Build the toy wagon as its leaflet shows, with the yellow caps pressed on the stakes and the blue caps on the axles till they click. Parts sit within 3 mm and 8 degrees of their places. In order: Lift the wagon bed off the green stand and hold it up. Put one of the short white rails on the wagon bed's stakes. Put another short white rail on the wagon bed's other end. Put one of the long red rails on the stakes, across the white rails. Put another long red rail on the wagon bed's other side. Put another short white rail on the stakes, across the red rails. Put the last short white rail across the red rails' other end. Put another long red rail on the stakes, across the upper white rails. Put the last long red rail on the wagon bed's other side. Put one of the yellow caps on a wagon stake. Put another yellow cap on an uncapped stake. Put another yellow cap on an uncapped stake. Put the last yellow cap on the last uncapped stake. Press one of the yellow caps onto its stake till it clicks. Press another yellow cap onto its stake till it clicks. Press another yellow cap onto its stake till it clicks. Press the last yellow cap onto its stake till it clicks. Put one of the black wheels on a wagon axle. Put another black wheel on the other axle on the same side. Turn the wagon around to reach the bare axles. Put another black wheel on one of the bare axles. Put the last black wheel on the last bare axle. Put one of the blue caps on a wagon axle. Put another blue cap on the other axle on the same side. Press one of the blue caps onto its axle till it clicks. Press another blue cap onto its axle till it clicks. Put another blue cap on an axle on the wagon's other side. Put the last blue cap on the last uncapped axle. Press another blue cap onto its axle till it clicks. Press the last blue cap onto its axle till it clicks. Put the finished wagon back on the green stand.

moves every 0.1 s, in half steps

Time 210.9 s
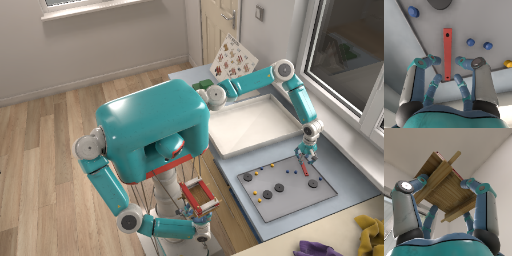C543 R492725398500400500548499412093t500447623i539500623m500553623r459500624e423756402 L620788492500600500432500427040t500527623i526500623m500473623r474500623e586683531

Ri451505469m500446479r550506470
Ri451505469r550506470 L498504501
Ri451505469r550506470 L500522500
Ri451505469m500445479r550506470 L502534499
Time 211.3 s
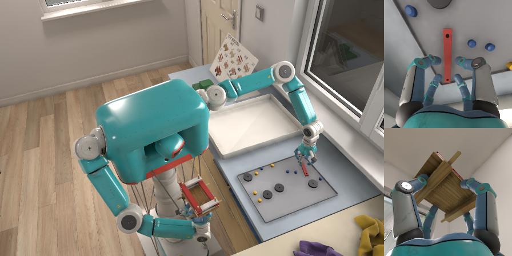C543 R492725398500400500548499412093t500447623i539500623m500553623r459500624e423756402 L620791492500600500432500427040t500527623i526500623m500473623r474500623e586685530

Ri451505469r550506470 L501530497
Ri451505469r550506470 L500522500
Ri451506469m500446479r550506470 L498520501500500500500
Ri451506469r550506470 L498516501
